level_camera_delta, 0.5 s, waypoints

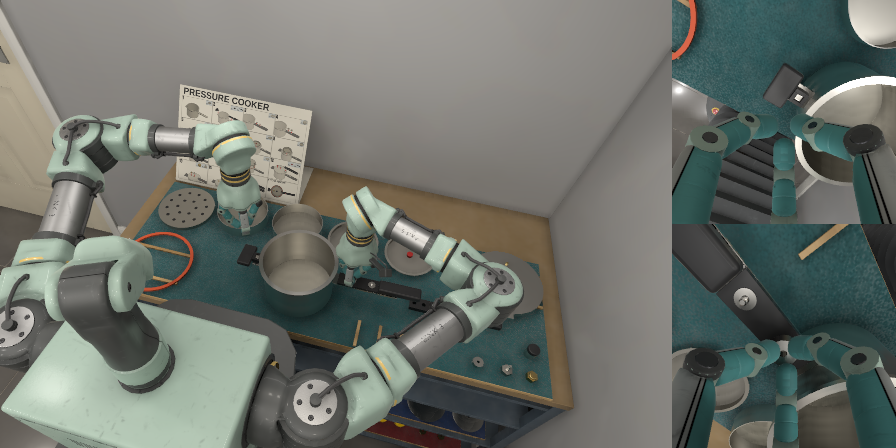R 100 842 553, 0 100 1, -98 0 -18, 12, tips 0 -12 145, 14 5 146, -11 9 145. L -165 749 620, 0 100 0, 66 1 75, 13, tips 0 15 147, 12 -7 146, -12 -7 146. Base. Camera 976, 5 76 64, 100 -7 0

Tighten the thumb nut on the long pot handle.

R500502500500502500518t500486501i509508500m489504500 L500500500500500500501t500500500i500500500m500500500 B500500500
